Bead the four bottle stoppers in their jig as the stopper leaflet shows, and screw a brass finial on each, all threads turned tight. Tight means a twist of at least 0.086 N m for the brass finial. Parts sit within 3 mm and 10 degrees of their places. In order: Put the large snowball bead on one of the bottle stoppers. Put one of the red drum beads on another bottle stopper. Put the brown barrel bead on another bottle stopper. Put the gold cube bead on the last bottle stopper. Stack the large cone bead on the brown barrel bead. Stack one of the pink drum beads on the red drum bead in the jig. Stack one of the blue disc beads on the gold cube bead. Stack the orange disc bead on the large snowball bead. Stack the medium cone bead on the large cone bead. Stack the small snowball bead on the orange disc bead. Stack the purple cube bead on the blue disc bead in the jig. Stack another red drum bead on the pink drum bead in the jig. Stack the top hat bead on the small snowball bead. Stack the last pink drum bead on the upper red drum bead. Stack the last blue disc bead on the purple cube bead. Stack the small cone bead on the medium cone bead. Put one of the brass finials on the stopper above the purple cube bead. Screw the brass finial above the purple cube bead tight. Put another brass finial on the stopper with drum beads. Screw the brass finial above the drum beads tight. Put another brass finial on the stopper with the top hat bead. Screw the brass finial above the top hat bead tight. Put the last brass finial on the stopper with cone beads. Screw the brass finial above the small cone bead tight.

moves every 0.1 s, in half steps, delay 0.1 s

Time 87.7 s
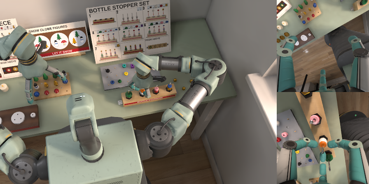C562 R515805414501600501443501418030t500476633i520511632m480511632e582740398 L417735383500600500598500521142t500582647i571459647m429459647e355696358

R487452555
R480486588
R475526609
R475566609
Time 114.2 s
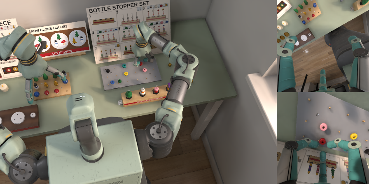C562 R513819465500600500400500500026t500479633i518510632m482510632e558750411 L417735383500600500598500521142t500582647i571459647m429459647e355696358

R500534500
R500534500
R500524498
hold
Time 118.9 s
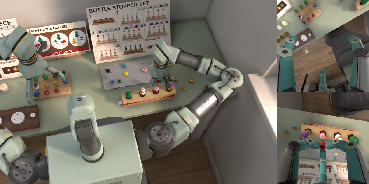C562 R532791418501600500401501517014t500484633i513508633m488507632e594738386 L417735383500600500598500521142t500582647i571459647m429459647e355696358

R500528500e502506500
R500518498
R500516496
R498522496
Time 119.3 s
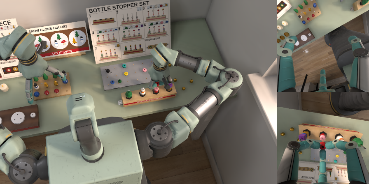C562 R532797418501600500401501517014t500484633i513508633m488507632e594739386 L417735383500600500598500521142t500582647i571459647m429459647e355697358

R498536498
R498542498
R500540498t500505496i495495496m504498497
R500526498t500502499i498498499m502499499
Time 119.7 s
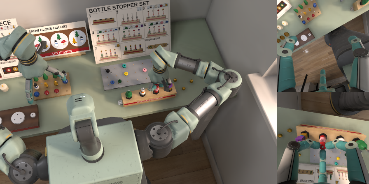C562 R532802418501600500401501517014t500484633i513508633m488507632e594741386 L417735383500600500598500521142t500582647i571459647m429459647e355697358

Rt500499500i501500500m499500500
Rt500497500i502501500m498501500
Rt500496500i503502500m497502500
Ri503502500m496503500
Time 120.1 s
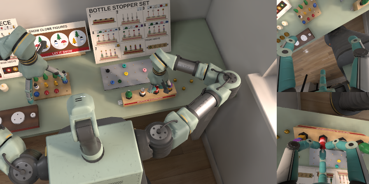C562 R532805418501600500401501517016t500483633i514508633m487507632e594743386 L417735383500600500598500521142t500582647i571459647m429459647e355697358

Rt500499500
hold
hold
hold
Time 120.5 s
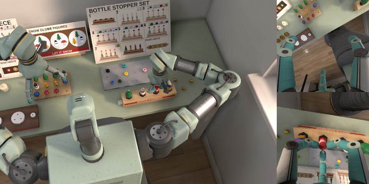C562 R532805418501600500401501517023t500480633i517510633m483510632e594743386 L417735383500600500598500521142t500582647i571459647m429459647e355697358

R498474496
R494452499t500501500i499499500
R473438512t500503498i497498498m503498498
R446444531t500501500i500499500m500500501
R414474550500500502500t500502499i498499499m502499499
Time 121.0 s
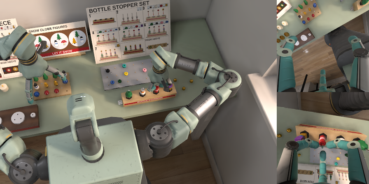C562 R530799419501600500401501517020t500482632i516509632m485509631e591740389 L417735383500600500598500521142t500582647i571459647m429459647e355697358

R393504561t500504499i495498498m504497498
R381530568t500500501i500500501m500500501
R379544569
R379550569t500498501
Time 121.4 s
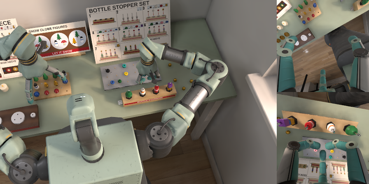C562 R516799427500600500401500517015t500484632i513508631m487508631e580742399 L417735383500600500598500521142t500582647i571459647m429459647e355697358

R379550567502500500500
R379550569
R379550569
R381552568
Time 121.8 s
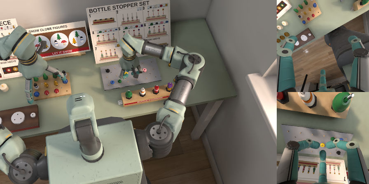C562 R496807438500600499401500517019t500482633i515509633m485509633e560747410 L417735383500600500598500521142t500582647i571459647m429459647e355696358

R383550566
R397544559
R414536550
R444520531
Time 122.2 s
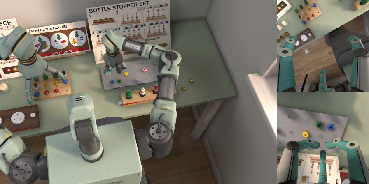C562 R477816449500600499401501517019t500482633i515509633m485509633e539752416 L417735383500600500598500521142t500582647i571459647m429459647e355696358

R473510514
hold
R500498500
hold
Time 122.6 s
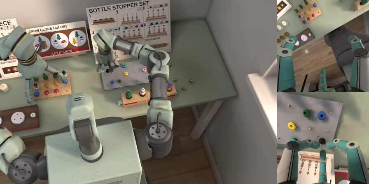C562 R470819453500600500401500517019t500482633i515509633m485509633e530753416 L417735383500600500598500521142t500582647i571459647m429459647e355696358

hold
hold
R502510500
R504522502
R504532502
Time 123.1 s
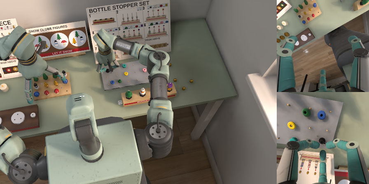C562 R470819454500600500401500517019t500482633i515509633m485509633e530754416 L417735383500600500598500521142t500582647i571459647m429459647e355696358

R504532500
R502522498
R500512498
hold
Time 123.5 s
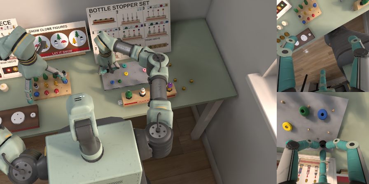C562 R470824454500600500401500517019t500482633i515509633m485509633e529757416 L417735383500600500598500521142t500582647i571459647m429459647e355696358

Rt500505500i496498500m504498500
Ri495498500m505497500
Rt500505500i495497500
Rt500504500i495497500m505497500
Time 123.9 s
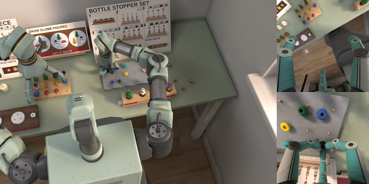C562 R470825454500600500401500517013t500486633i513507633m487507633e529757416 L417735383500600500598500521142t500582647i571459647m429459647e355696358

Rt500499500i500500499m505497500
R502498498t500500499i498499499m501499499
Rt500503498i496497497m503498497
Rt500505498i494496497m504498496
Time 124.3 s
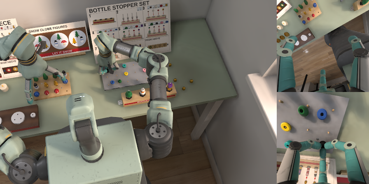C562 R470825454500600500401500517009t500486633i511507633m491505634e529757416 L417735383500600500598500521142t500582647i571459647m429459647e355696358

Ri494496496
Rt500505497i493495495m505497496
hold
Rt500506496i492494494m506496495
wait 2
R502490498
R504476496
R515450487
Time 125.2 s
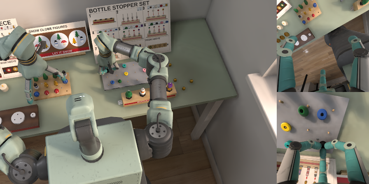C562 R470825454500600500401500517008t500487633i511507633m491506633e529757416 L417735383500600500598500521142t500582647i571459647m429459647e355696358

R528428474
R550418454
R569422436
R584430423
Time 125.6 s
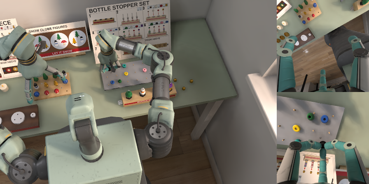C562 R473816451500600500401500517008t500487633i511507633m491506633e535752416 L417735383500600500598500521142t500582647i571459647m429459647e355696358

R591440416
R593444414
R595448412
R593448412
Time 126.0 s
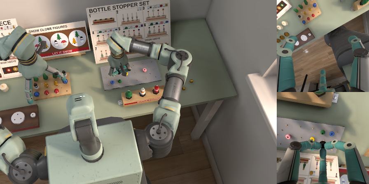C562 R487805439500600501401500517008t500487633i511507633m491506633e553747413 L417735383500600500598500521142t500582647i571459647m429459647e355696358

R593448412
R593448412
R591452414
R580458425
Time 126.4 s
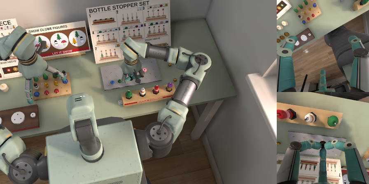C562 R502797425500600501401499517008t500487633i511507633m491506633e570742406 L417735383500600500598500521142t500582647i571459647m429459647e355697358

R565464438
R541476460
R520486478
Ri492493494m506495495
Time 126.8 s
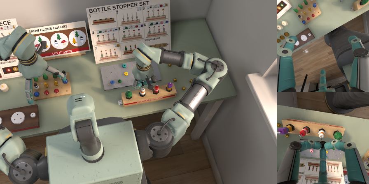C562 R514792415500600501401500517008t500487633i511507633m491506633e582739398 L417735383500600500598500521142t500582647i571459647m429459647e355697358

hold
hold
hold
hold
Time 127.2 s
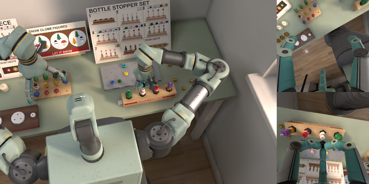C562 R515791414500600500401500517008t500487633i511506633m491505633e583739397 L417735383500600500598500521142t500582647i571459647m429459647e355697358

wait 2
R500514500
R500528500
R500534500
R500528500
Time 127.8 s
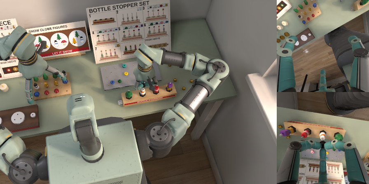C562 R515793414500600500401500517008t500487633i511506633m491505633e583740397 L417735383500600500598500521142t500582647i571459647m429459647e355696358

R500518500
R500514498
R500516498
R500520496
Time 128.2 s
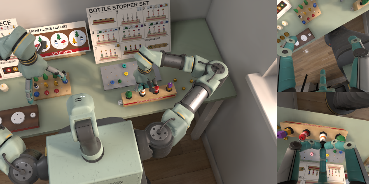C562 R515797415500600500401500517008t500487633i511506633m491505633e583742397 L417735383500600500598500521142t500582647i571459647m429459647e355697358

R500522496
R500520498t500505497i494495495m504497497
Rt500502499i498498499m501499499
Rt500499500i501500500m499500500
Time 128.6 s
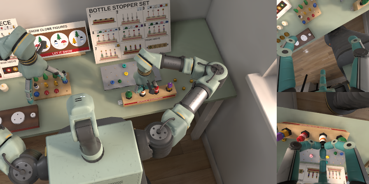C562 R515801414500600500401500517008t500487633i511507633m491505633e583744396 L417735383500600500598500521142t500582647i571459647m429459647e355697358

Rt500497500i502501500m498501500
Rt500496500i503502500m497502500
Ri503502500m497502500
Rt500499500m497502500
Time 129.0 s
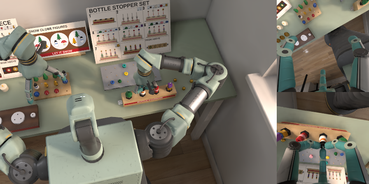C562 R515802415500600500401500517013t500484633i513507633m489506633e583745396 L417735383500600500598500521142t500582647i571459647m429459647e355697358

hold
hold
Ri500500499
hold
Rt500501500
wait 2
R500488496t500495500i504502500m496502500
R500478502
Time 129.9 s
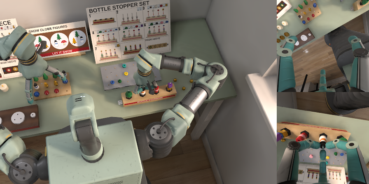C562 R515802415500600500401500517016t500484633i514508632m486508633e583745396 L417735383500600500598500521142t500582647i571459647m429459647e355697358

R502470524e497476506
R505474554m498501500
R507500582
R509530602
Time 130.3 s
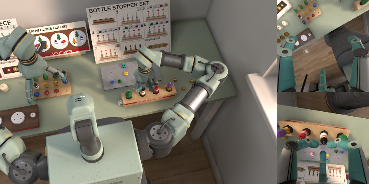C562 R515798418500600500401500517025t500479633i518510632m482510633e583742397 L417735383500600500598500521142t500582647i571459647m429459647e355696358

R511556609
R512568611
R514572611
R513574607
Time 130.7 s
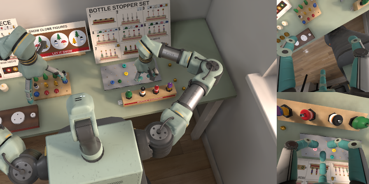C562 R517805435500600499401500517026t500479633i518510633m482510633e578744400 L417735383500600500598500521142t500582647i571459647m429459647e355696358

R510566595
R509554576
R504532548
R502516524
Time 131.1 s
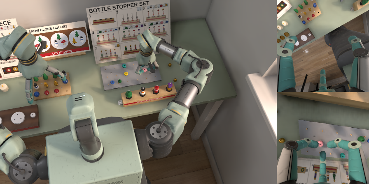C562 R518816451500600499401500517026t500479633i518510633m482510633e571749404 L417735383500600500598500521142t500582647i571459647m429459647e355696358

hold
R500498500
hold
hold
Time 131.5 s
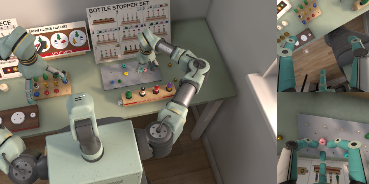C562 R519819454500600500401500517026t500479633i518510633m482510633e569751405 L417735383500600500598500521142t500582647i571459647m429459647e355696358

R500510500
R500522500
R500532500
R500534498
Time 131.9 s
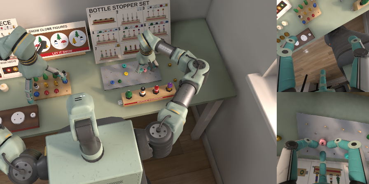C562 R519821455500600500401500517026t500479633i518510633m482510633e569752405 L417735383500600500598500521142t500582647i571459647m429459647e355696358

R498524498
hold
hold
Rt500505500i496498500m504498500
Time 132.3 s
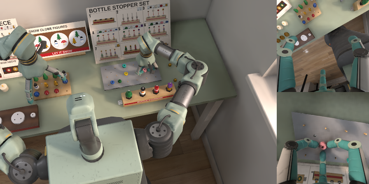C562 R519825455500600500401500517026t500479633i518510633m482510633e568754405 L417735383500600500598500521142t500582647i571459647m429459647e355696358

Rt500506500m505497500
Rt500505500i496498500
Rt500504500i496497500m505497500
Rt500504500i496497500m505497500
